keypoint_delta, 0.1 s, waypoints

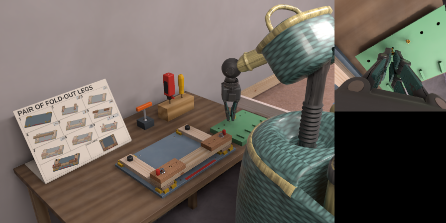R 246 794 1470, 0 100 1, 100 0 -5, 8. Camera 862, -2 46 89, 100 5 0

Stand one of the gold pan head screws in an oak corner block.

R434471449507500498498499498
